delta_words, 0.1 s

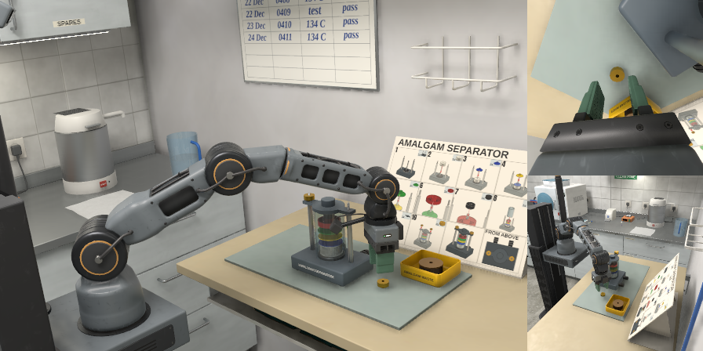R 218 618 1262, -1 100 0, -12 0 99, 40. Base. Camera 690, -3 29 96, 100 9 0

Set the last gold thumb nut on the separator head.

R right 2 away 3 ccw 2 tipright 1 B500500500
